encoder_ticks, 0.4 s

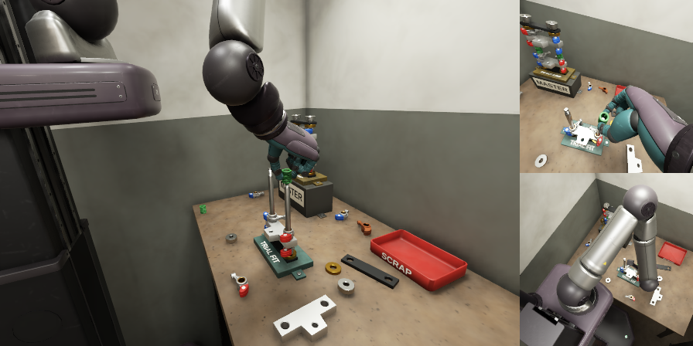R joints 18 58 -28 128 -65 -66 49, 373 -105 221, 3 43 -90, 100 -9 -1, 7, tips 15 32 124, 15 62 125, 6 45 63, -10 43 56, -22 42 51. Torso joints 902. Base. Camera 165 -512 372, 33 89 -30, 93 -36 -6
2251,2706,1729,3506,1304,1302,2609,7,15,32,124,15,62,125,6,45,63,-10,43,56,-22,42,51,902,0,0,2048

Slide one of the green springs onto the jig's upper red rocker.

2277,2829,1776,3445,1376,1282,2547,0,16,42,121,17,52,122,6,45,63,-10,42,56,-22,42,51,902,0,0,2048
